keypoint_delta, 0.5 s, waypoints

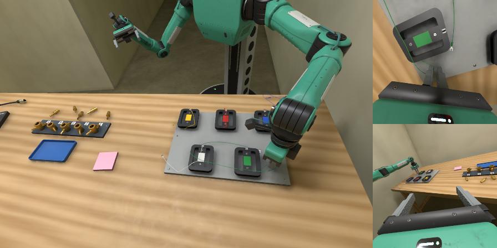R -363 401 981, 35 16 -92, -93 15 -33, 110. L 202 550 303, -2 100 -1, 65 2 76, 10. Camera 586, -10 74 67, 99 13 0

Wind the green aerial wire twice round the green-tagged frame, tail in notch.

R500500500500500500500500500 L499459496506501504499501495
